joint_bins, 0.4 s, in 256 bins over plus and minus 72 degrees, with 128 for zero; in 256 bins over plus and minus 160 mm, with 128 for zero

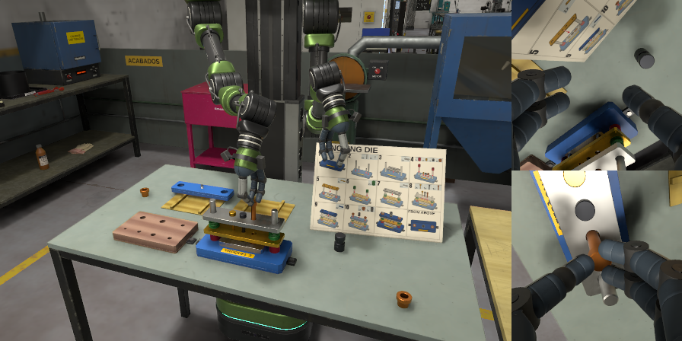R joints -36 50 48 -24 -75 -130, 656 154 1065, -11 4 -99, -97 21 12, 4, tips 0 -11 144, 12 10 146, -12 11 147. L joints 12 5 131 -18 -99 -161, 459 340 1123, 0 0 -100, 77 64 0, 41, tips 0 29 145, 12 -28 146, -12 -29 147. Torso joints 754. Base. Camera 1504 453 1540, -87 -29 -40, -31 95 -2

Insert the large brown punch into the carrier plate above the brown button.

128 128 124 128 131 130 0 128 128 128 128 128 128 128 128 128 128 128 128 128 128 128 82 128 128 128 128 128 128 128 128 128 128 128 128 128
